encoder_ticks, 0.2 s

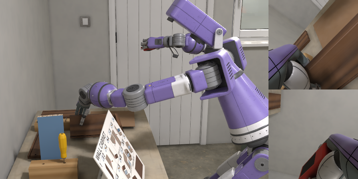R joints 99 76 -53 136 25 -73 1, 540 -327 391, 65 -68 -34, 76 63 16, 36, tips 13 21 124, 18 70 125, 3 72 125, -14 65 122. L joints 100 31 -74 54 86 -47 -47, 708 179 85, 23 15 -96, -54 84 0, 11, tips 15 -32 124, 20 -57 125, 4 -59 125, -13 -58 122. Torso joints 392. Base. Camera -229 1669 791, 38 -88 -29, -92 -39 -1
3169,2914,1443,3594,2328,1221,2054,36,13,21,124,18,70,125,3,72,125,-14,65,122,3186,2396,1211,2667,3028,1508,1519,11,15,-32,124,20,-57,125,4,-59,125,-13,-58,122,392,0,0,2048

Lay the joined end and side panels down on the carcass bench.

3170,2914,1443,3595,2329,1220,2054,20,16,70,101,20,38,112,4,53,118,-12,63,121,3184,2395,1212,2665,3029,1509,1517,0,17,-40,122,20,-54,124,4,-58,125,-12,-55,121,392,0,0,2048
